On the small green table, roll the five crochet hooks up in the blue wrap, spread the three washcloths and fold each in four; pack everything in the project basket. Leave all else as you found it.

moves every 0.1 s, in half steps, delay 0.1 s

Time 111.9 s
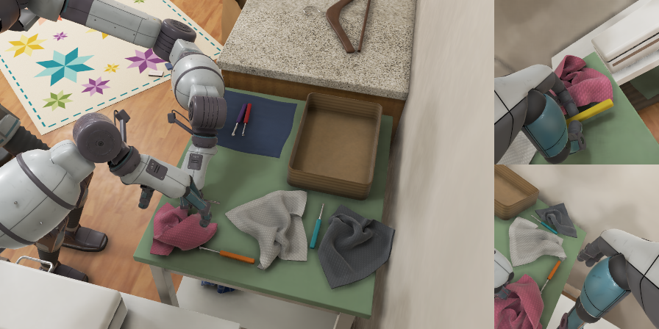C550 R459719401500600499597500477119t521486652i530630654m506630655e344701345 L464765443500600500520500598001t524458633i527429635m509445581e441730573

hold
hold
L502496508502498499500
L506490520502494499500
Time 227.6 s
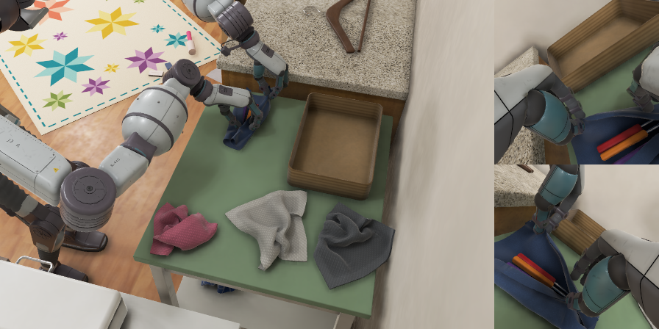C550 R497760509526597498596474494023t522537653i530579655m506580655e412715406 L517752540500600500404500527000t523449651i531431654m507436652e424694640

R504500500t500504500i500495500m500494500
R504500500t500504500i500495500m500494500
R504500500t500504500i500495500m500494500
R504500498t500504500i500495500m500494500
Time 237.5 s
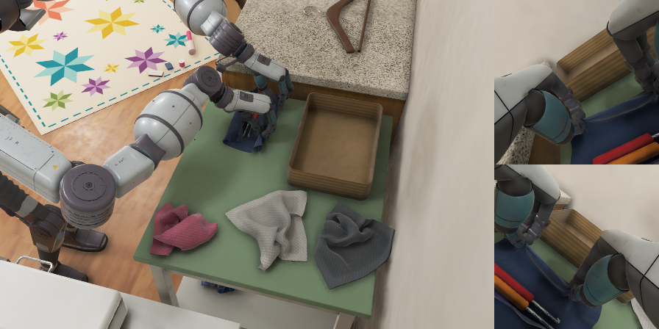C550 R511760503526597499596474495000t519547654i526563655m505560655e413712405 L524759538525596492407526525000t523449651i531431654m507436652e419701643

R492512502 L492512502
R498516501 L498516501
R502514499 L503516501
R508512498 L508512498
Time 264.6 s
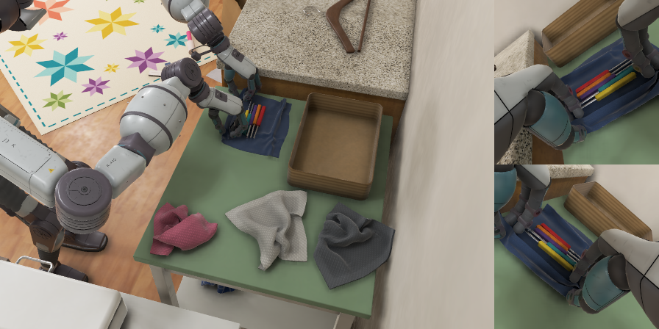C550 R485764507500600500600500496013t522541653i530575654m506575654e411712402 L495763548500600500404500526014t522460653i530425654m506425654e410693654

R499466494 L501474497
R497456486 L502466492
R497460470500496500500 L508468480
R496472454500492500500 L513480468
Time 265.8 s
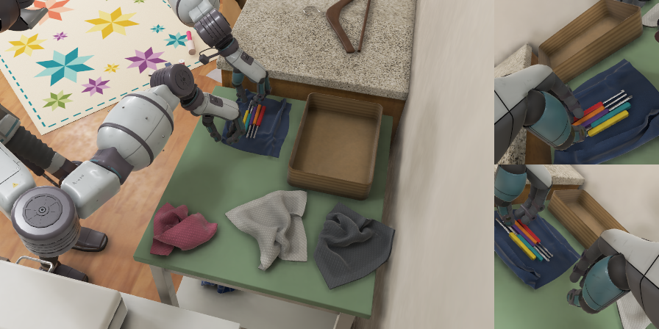C550 R483748483501600500600499509013t522541653i530575654m506575654e400700380 L502754532499600500403499525014t522459653i530425654m506425654e423695641

R497486461500492500500 L513498473500498500500
R498490476 L508498482
R499496489
L501500497
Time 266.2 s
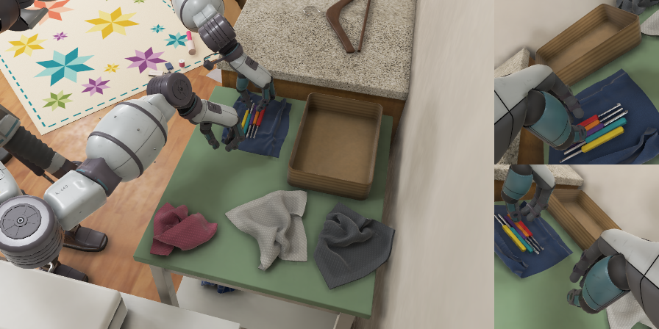C550 R482745475501600500599499515013t522541653i530575654m506575654e394698373 L505753526499600500403499523014t522459653i530425654m506425654e427697636

hold
hold
hold
Lt499505501i499492502m500504497
Lt499521503i497474504m501516483
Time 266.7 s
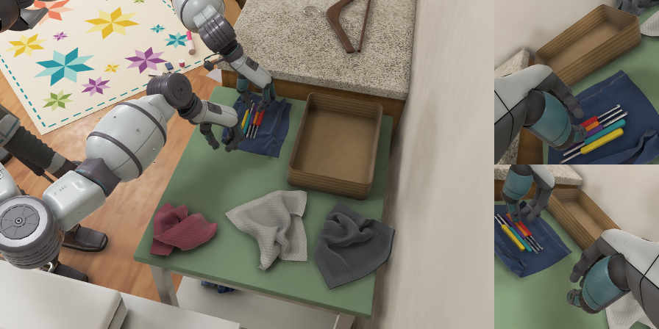C550 R482745474501600500599499514013t522541653i530575654m506575654e394697373 L506753525499600500403500523014t522460653i530425655m506426654e428697635

Lt499540502i494457501m502521461
Lt500545498i493457496m502514450
Lt501533495i495472494m501503460
Lt501517496
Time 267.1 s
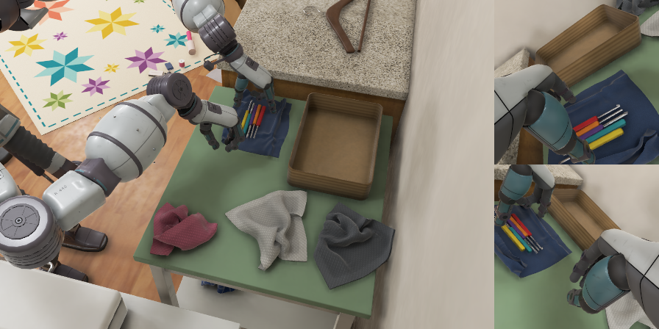C550 R482745474501600500599499514013t522541653i530575654m506575654e394697373 L506753525500600500403500523070t521503655i523378655m508447606e428697635

Lm500499493
hold
hold
Lt500492501i500510502
Lt500489501i500513502
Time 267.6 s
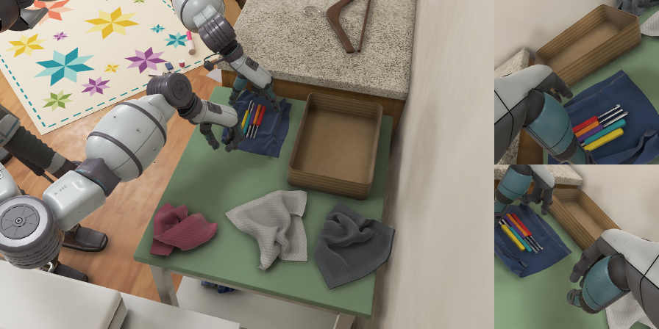C550 R482745474501600500599499514013t522541653i530575654m506575654e394697373 L506753525500600500403500523085t522514652i522370653m508445593e428697635

Lt499487501i499514501
Lt499489500i499511500
Lt500489500i500511500
Lt500489500i500511497
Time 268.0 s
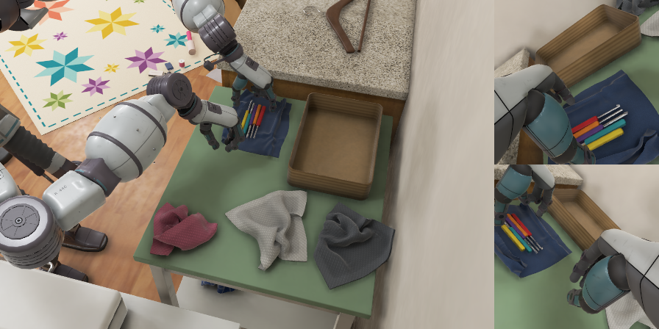C550 R482745474501600500599499514013t522541653i530575654m506575654e394697373 L506753525500600500403500523060t521497653i521389654m508445593e428697635

Lt501490497i501511491
Lt501490490i502510486
Lt502489483i503509484
Lt502492484i502508490
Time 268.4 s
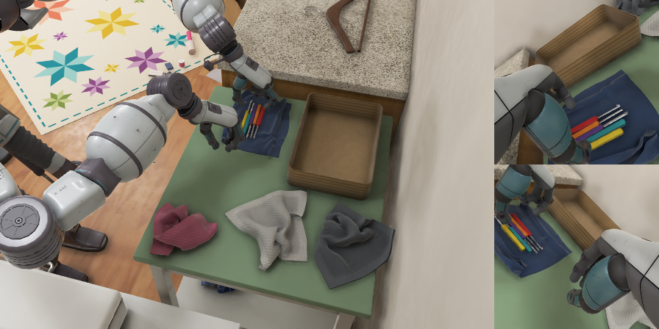C550 R482745474501600500599499514013t522541653i530575654m506575654e394697373 L506753525500600500403500523037t522483647i523405642m508445593e428697635

Lt501493490i501509496
Lt500494496i500503499
Lt500496499i501504500
hold
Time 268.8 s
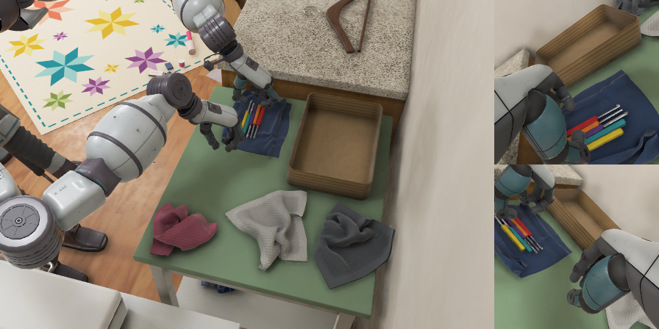C550 R482745474501600500599499514013t522541653i530575654m506575654e394697373 L506753525500600500403500523024t524473634i525413635m508445593e428697635

Li500502500
Lt500496500
Lt500499499i500502499m500500499
Li500499500m500500499
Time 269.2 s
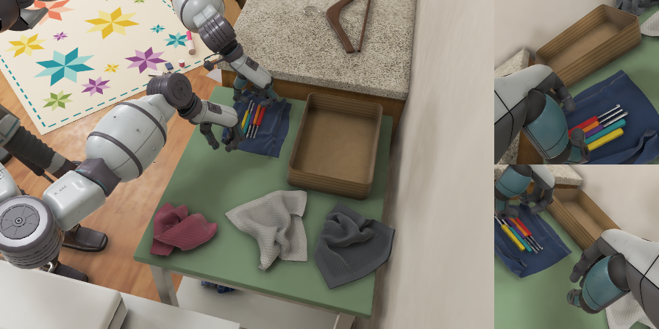C550 R482745474501600500599499514013t522541653i530575654m506575654e394697373 L506753525500600500403500523020t524471634i525415635m508445593e428697635

L500502500t500500499i500500499m500501500
L503504501t500497499i500502499m500500499
L503506501t501494499i501506498m500501496
L502506499t501493499i501507499
L502506499t500501501i500497501m500500502
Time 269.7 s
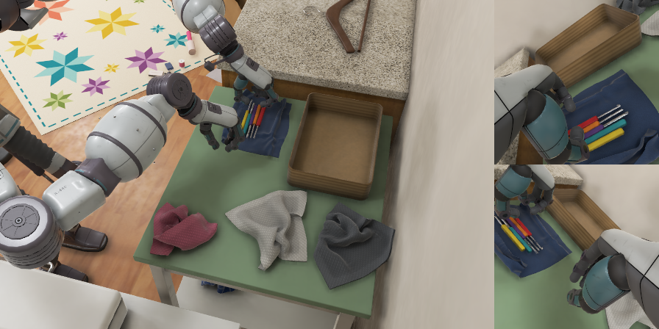C550 R482745474501600500599499514013t522541653i530575654m506575654e394697373 L506754525499600500403499523016t524468632i526418634m508446591e428697635

L502506499
L502506499
L502506499i499498501
L502506499
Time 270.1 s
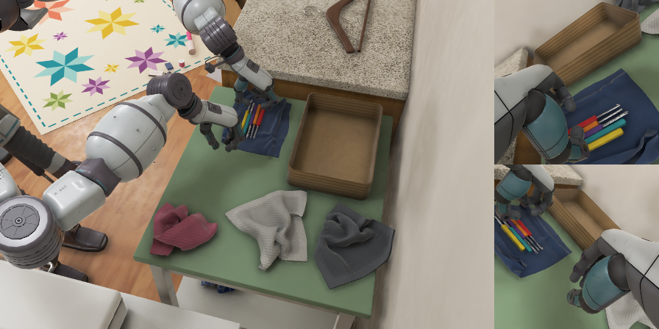C550 R482745474501600500599499514013t522541653i530575654m506575654e394697373 L506755525499600500403499523017t525468633i526415635m508446593e428698635

L502506499
L502506499
L503506501
L503506501
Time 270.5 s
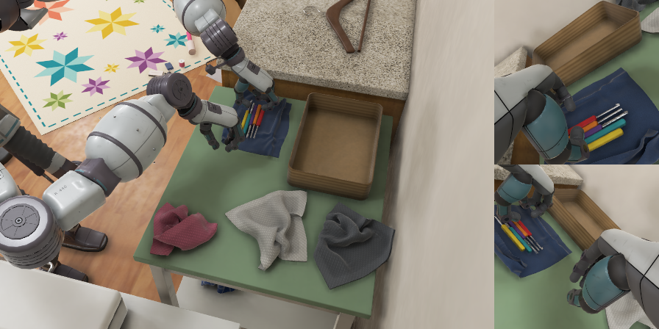C550 R482745474501600500599499514013t522541653i530575654m506575654e394697373 L507757525499600500403499523018t524469633i525415635m508446593e428699634

L502506499
L502506499e504496498
L502508499
L503506501
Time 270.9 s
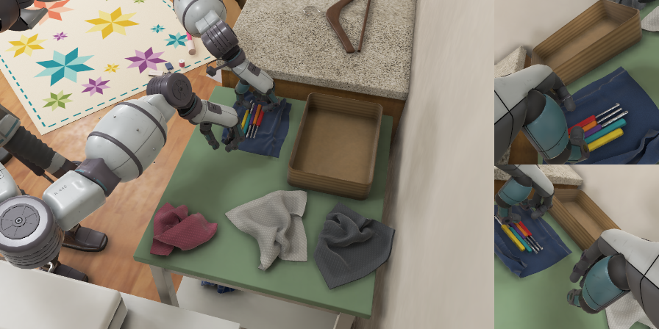C550 R482745474501600500599499514013t522541653i530575654m506575654e394698373 L507758525499600500403499523018t524469633i525415635m508446593e428699634

L502506499
L502506499
L502506499
L502506499
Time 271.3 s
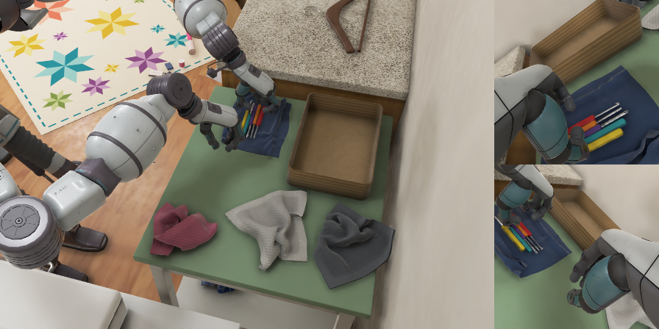C550 R482745474501600500599499514013t522541653i530575654m506575654e394698373 L508759525499600500403499523018t524469633i525415635m508446593e428699634

L502506499
L504506498
L504506498
L502506499
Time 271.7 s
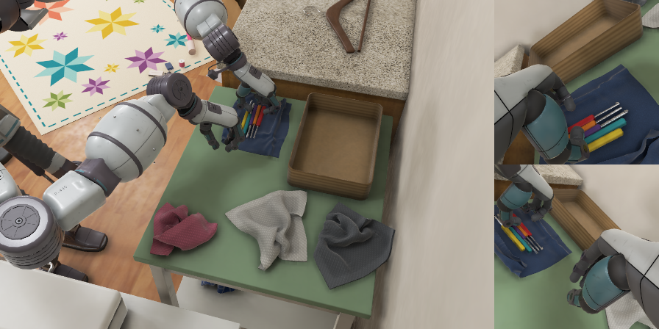C550 R482745474501600500599499514013t522541653i530575654m506575654e394698373 L508760525499600500403499523018t524469633i525415635m508446593e428700633

L502506499
L502506499
L502508499
L502508499
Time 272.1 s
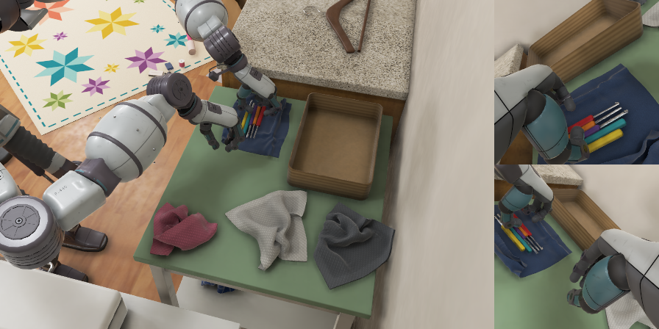C550 R482745474501600500599499514013t522541653i530575654m506575654e394698373 L509762524499600500403499523018t524469633i525415635m508446593e428700633

L502506499
L502504499
hold
L501502502
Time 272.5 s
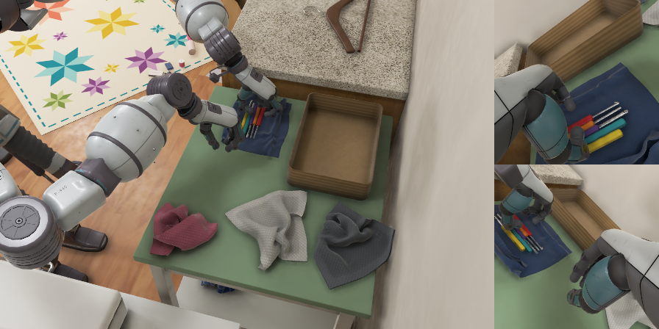C550 R482745474501600500599499514013t522541653i530575654m506575654e394698373 L509763524499600500403500523018t524469633i525415635m508446593e429701633

hold
hold
hold
L499504498500500491500
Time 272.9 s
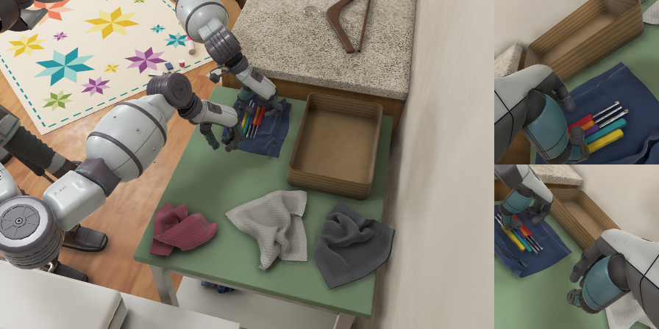C550 R482745474501600500599499514013t522541653i530575654m506575654e394698373 L509763524500600500403500523018t524469633i525415635m508446593e428701633

L501508497499498485500
L501510497496498484500
L501506497496500484500
L499504498
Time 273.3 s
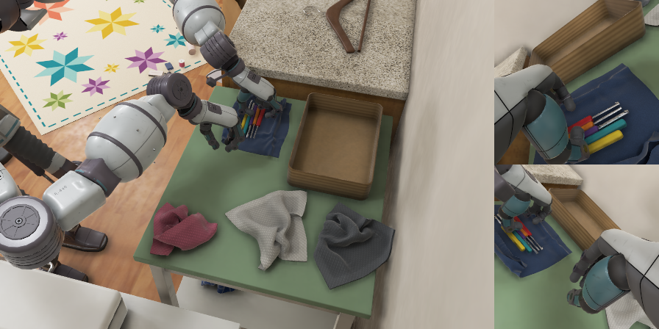C550 R482745474501600500599499514013t522541653i530575654m506575654e394698373 L510764524508600499403508522018t524469633i525415635m508446593e427703634

L500502500498500496500
L500500500499500498500
L500500500
hold
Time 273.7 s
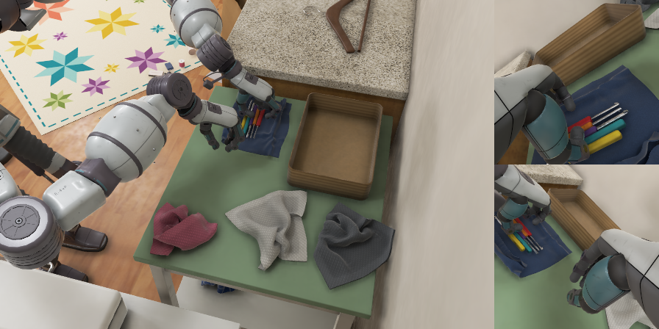C550 R482745474501600500599499514013t522541653i530575654m506575654e394698373 L510765524512599497403512522018t524469633i525415635m508446593e426704635

hold
L500502500
L500506500
L500508500
L500506500
